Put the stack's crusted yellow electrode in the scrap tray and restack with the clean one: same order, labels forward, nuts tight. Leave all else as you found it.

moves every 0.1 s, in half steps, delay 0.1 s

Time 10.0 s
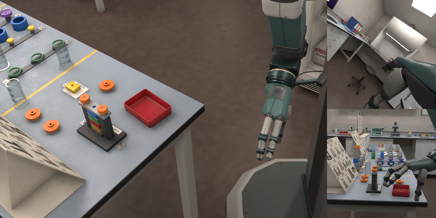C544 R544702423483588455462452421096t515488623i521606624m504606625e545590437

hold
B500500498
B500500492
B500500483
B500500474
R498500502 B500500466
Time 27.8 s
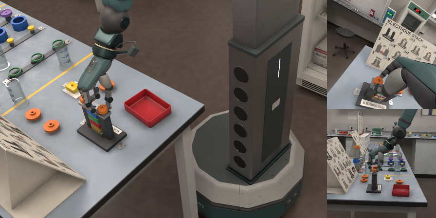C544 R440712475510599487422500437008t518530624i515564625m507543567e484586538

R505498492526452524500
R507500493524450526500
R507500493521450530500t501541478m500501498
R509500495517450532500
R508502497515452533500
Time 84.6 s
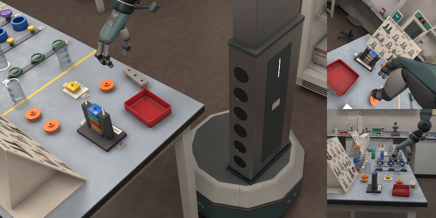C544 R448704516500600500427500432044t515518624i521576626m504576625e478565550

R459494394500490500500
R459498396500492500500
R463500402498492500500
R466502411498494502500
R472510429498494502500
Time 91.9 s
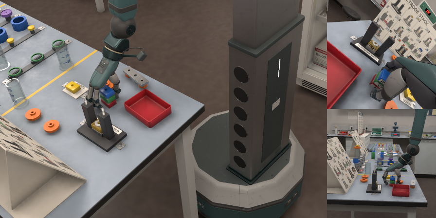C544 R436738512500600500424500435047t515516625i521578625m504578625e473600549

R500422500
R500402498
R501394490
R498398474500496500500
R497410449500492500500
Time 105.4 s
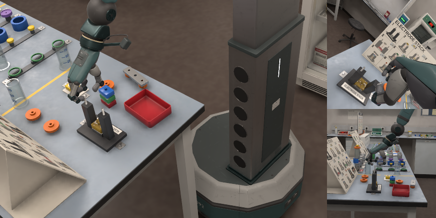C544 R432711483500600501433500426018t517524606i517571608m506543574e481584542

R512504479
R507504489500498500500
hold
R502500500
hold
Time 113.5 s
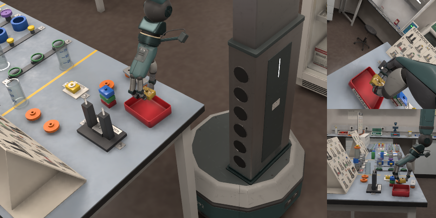C544 R468724501500600500442500419025t516527624i521567625m504567625e488584535

R498546502
R500542500
R500538500
R500528500
R500516502
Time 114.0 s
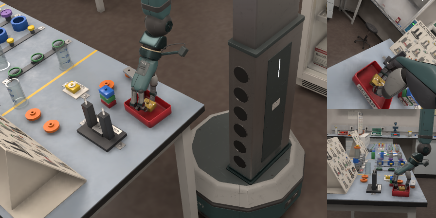C544 R468736501500600500442500419025t516527624i521567625m504567625e488596535

R500506500
hold
hold
Rt500510498i499494498m500496499
Rt500503500i500498500m500499500
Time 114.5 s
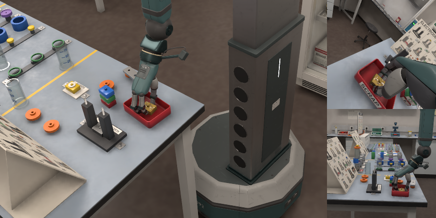C544 R468738501500600500442500419025t516526624i521567625m504567625e488598535

Rt500499500i500501500m500501500
R500500502t500497500i500503500m500503500
Ri500503500m500504500
hold
Rt500497500
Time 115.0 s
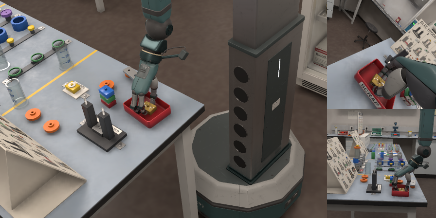C544 R468738501500600500442500419029t516525624i521570625m504568625e488598535

Rt500496500
Rm500504500
Rt500495500
R500498500m500505501
R500482500t500494500m500506501
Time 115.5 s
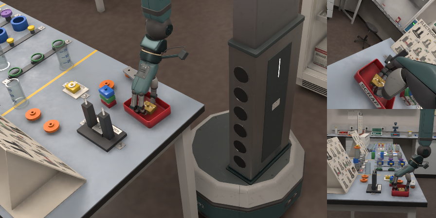C544 R468738501500600500442500419030t515524624i521570626m504568625e488598535

R500460500
R500428500t500498500
R502406500t500502501i500501500m500499500
R500398500
R500404500m500498500
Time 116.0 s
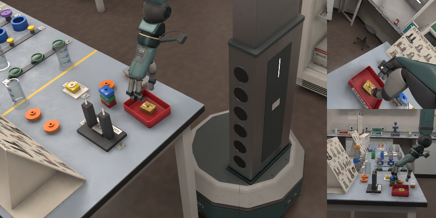C544 R468718501499600500442500419035t515521625i521571626m504572625e488579536

R500422500
R500444500
R500466500
R500480500
hold
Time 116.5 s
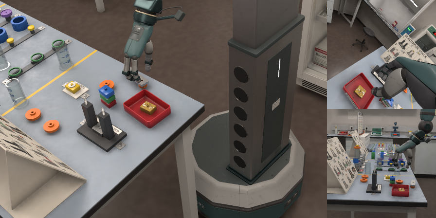C544 R468705501500600500442500419034t516522625i521571626m504571625e490566539

R500498500
hold
hold
B503500500
B513500500
B528500500
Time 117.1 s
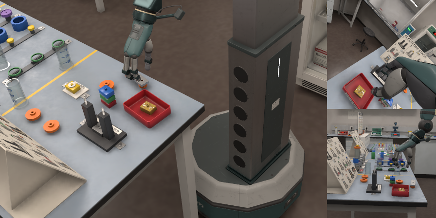C544 R467705502499600500442500419034t516522625i521571626m504571625e489565540

B541500499
B552500499
B559500499
B562500499
B561500499
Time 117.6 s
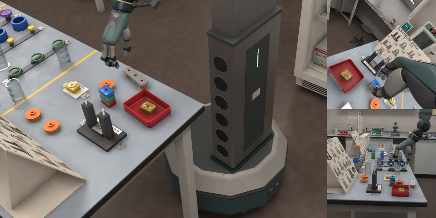C544 R447705522500600500442500419034t516522625i521571626m504571625e470565560

B557500499
B549500499
R502498498500500500500 B538500499
B523500500
B509500500
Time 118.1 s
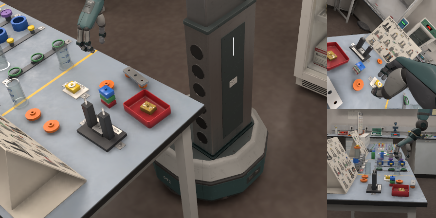C544 R430704539500600500441500419034t516522625i521571626m504571625e453565576

R504500496
hold
hold
hold
hold
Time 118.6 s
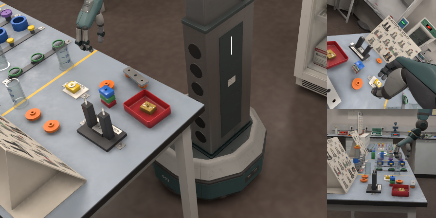C544 R430704539500600500441500419034t516522625i521571626m504571625e453565577

hold
hold
hold
R498500500m500501500
R484500495500502500500t500495500i500505500m500505500
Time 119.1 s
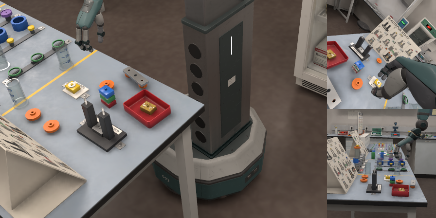C544 R430704539500600500441500419034t516522625i521571626m504571625e453565577

R467500489500504500500
R443506483500508500500
R424514477500510500500
R416532474500510500500
R424550477500508500500
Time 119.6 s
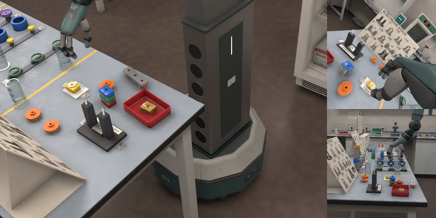C544 R415708533500600500436500423044t515517625i521576626m504576625e448572578

R445564485500506502500
R467566491498504502500
R484556499
R494542501
R498528502
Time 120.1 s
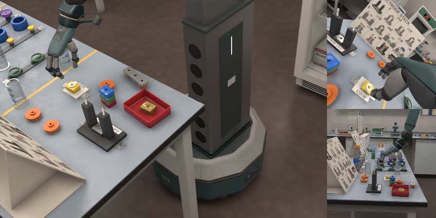C544 R406723531500600500433500425044t515517625i521576626m504576625e444588578

R500516500500500500500
R500506500
hold
hold
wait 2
R502514500
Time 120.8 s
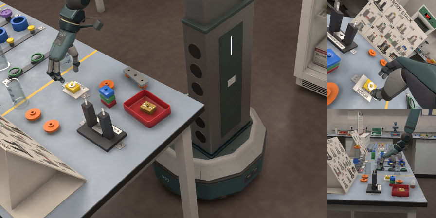C544 R406725531500600500433500425044t515517625i521576626m504576625e444590578

R502528502
R500540502
R500544502
R500538500
R502528500
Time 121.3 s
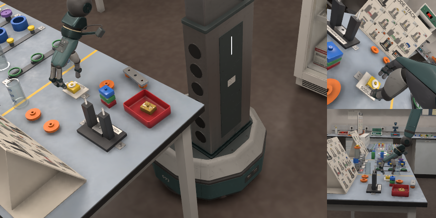C544 R406734531500600500433500425044t515517625i521576626m504576625e444600579

R500518500
R500512500
R500504500
hold
hold
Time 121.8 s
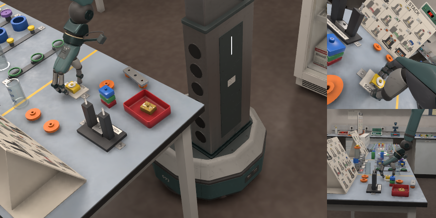C544 R406738531500600500433500425044t515517625i521576626m504576625e444603579

R500500500t500507500i500494500m500495500
hold
Rt500507500i500494500m500495500
Rt500505500i500494500m500495500
Rt500505500i500494500m500495500
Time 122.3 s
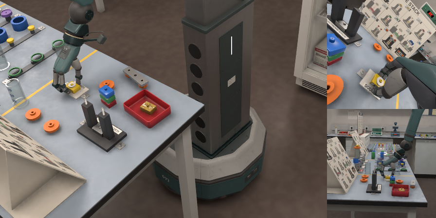C544 R406738531500600500433500425029t516525625i521569626m504570625e444603579

Rt500502500i500499500m500495500
Rt500503499i500498499m500499499
Rt500508498i500495499m500499499
Rt501513497i500491498m500497499
Rt501515496i499490497m500495498
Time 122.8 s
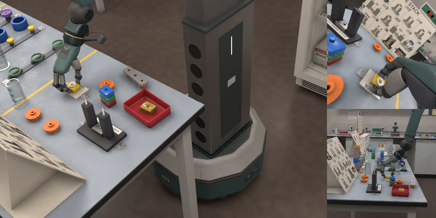C544 R406738531500600500433500425026t515526625i521567626m504568625e444603579

hold
hold
R500480500i500490498
R500456500m500496499
R500426500
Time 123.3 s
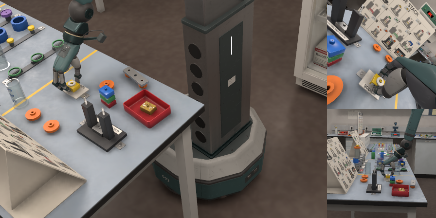C544 R406733531500600500433500425025t515527624i521567626m504568625e444599578

R500406500
R500398500
R500404500
R500422500
R500444500
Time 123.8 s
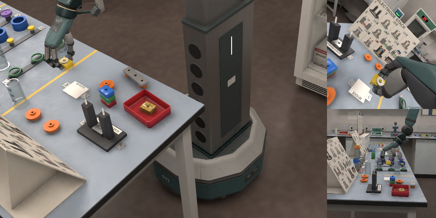C544 R406710531500600500433500425025t515527624i521567626m504568625e445576580

R500466500
R500480500
hold
hold
hold
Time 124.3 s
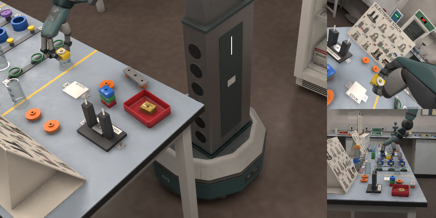C544 R406705531500600500433500425025t515527624i521567626m504568625e446571580

B499500500
B492500500
B480500500
B465500500
B453500500
B444500500
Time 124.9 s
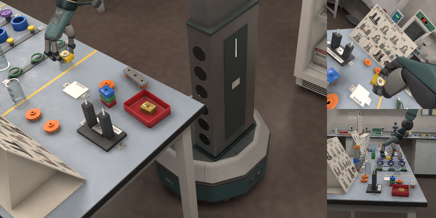C544 R413705524500600500433500426025t515527624i521567626m504568625e455571571

B440500500
B439500500
B442500500
B449500500
B459500500
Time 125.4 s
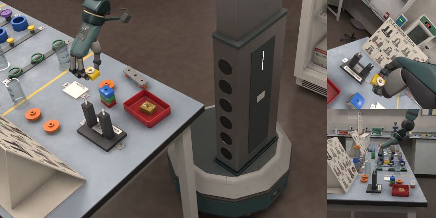C544 R433705503500600500433500426025t515527624i521567626m504568625e473571553

B473500500
B488500500
hold
hold
hold
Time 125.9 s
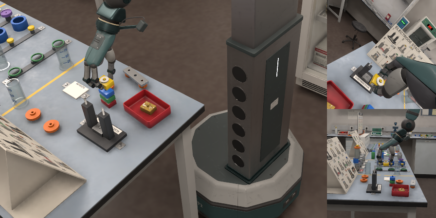C544 R441705495500600500433500426025t515527624i521567626m504568625e481571544

hold
hold
hold
hold
hold
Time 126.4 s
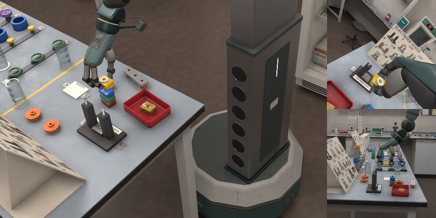C544 R442705495500600500433500426025t515527624i521567626m504568625e481571544

hold
R491500485
R481500468
R472504449500498500500
R470510437
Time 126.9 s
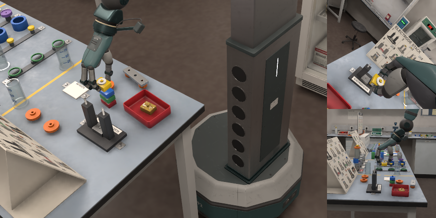C544 R439705490500600500434500425025t515527624i521567626m504568625e481574543

R475516447500498500500
R481518466
R491516485
R498512496498500502500
R500506500
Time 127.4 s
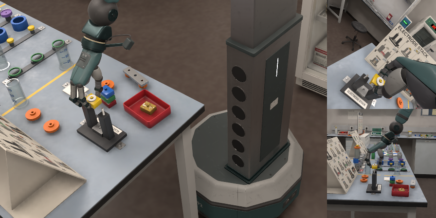C544 R434709480501600500435501424025t515527624i521567626m504568625e481583541

R500502500
hold
hold
hold
R500512500498502500500
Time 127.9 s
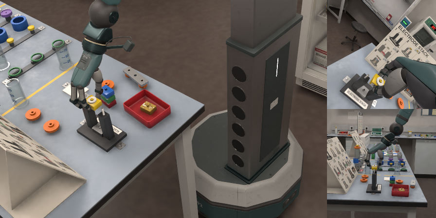C544 R434710480500600500435500424025t515527624i521567626m504568625e481583541

R500526502496504500500
R500540502496504500500
R500546502
R502550502
R502550502
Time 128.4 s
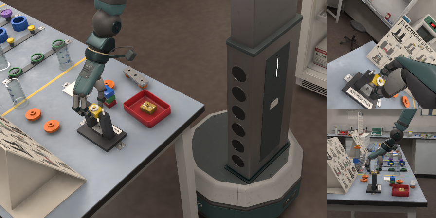C544 R434720480500600498433499426025t515527624i521567626m504568625e481593541

R500548500
R500546500
R500538500
R502530502
R500520502
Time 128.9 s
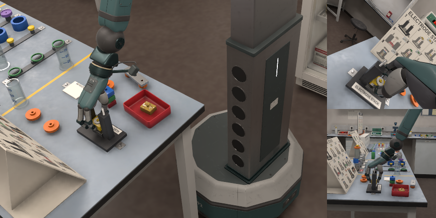C544 R434731480500600498433499426025t515527624i521567626m504568625e481605541

R500512500
R500506500
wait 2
Rt501507499i499494499m500498500
Rt500499500i500499500m500499500
Rt500498500i500502500m500502500
Rt500496500i500504500m500504500
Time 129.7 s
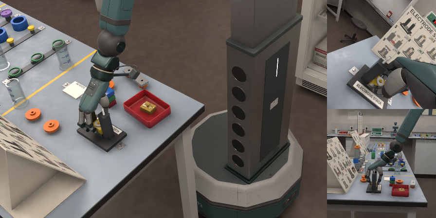C544 R434733480500600497433498426027t515525625i521567626m504568626e481607542

Rt500492500i500511500m500510500
Ri500509500m500507500
Ri500504500
Ri500500499
hold
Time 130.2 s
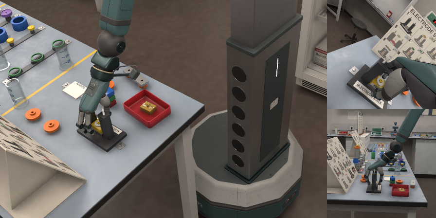C544 R434733480500600497433498426044t515517625i521576626m504577625e481607542

hold
R500490500t500499500i500501500
R500474500
R500452500
R502432500
R502430500
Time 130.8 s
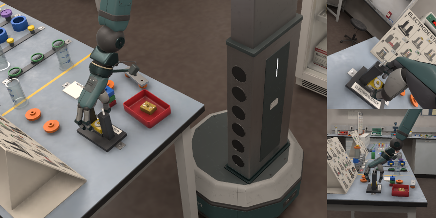C544 R434726480500600497433498426046t515516625i521577625m504577625e481597541

R500438500
R500448502
R500450504
R501454512
R502458524500502500500
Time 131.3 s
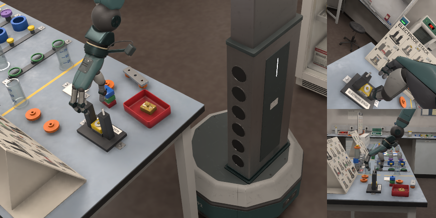C544 R434710481500600497433498426046t515516625i521577625m504577625e481582542

R504470549502506498500
R505486575502508498500
R508504593502510500500
R509518599502510500500
R508532591502510498500
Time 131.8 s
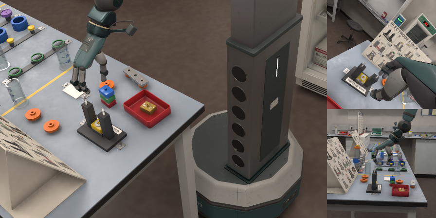C544 R435706498500600498428498430046t515516625i521577625m504577625e477573547

R505548573502508498500
R503554551502506498500
R502548526
R499534512
R500522504
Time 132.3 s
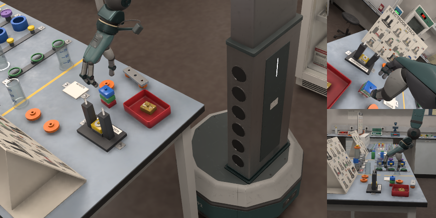C544 R437718512501600500424500435046t515516625i521577625m504577625e473581550

R498510500
hold
R500500502500500500500
hold
hold
hold
